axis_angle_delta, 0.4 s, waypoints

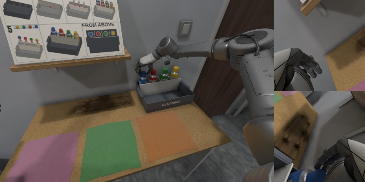R 769 -239 175, 33 -3 -94, 20 98 4, 38, tips 14 24 133, 26 78 136, 6 78 135, -12 72 131. L 488 397 249, -3 14 -99, -99 -15 1, 69, tips 12 -8 134, 25 -93 135, 6 -93 135, -11 -94 131. Base. Head -15 38. Camera 138 -22 546, 76 -20 -62, -26 -97 0

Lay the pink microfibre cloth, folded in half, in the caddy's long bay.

right position: 0.0 0.0 0.0; rotation: -0.63 -0.75 0.20 0.2; gripper: 4.8; thumb: -0.1 -0.5 0.1; index: 0.0 0.4 0.0; middle: 0.0 0.5 0.0; ring: 0.0 1.1 0.0
left position: 0.0 0.0 0.0; rotation: -0.57 -0.24 -0.79 0.5; gripper: 6.9; thumb: 0.0 0.0 0.0; index: 0.0 0.0 0.0; middle: 0.0 0.0 0.0; ring: 0.0 0.1 0.0
base: 0.0 0.0 0.0
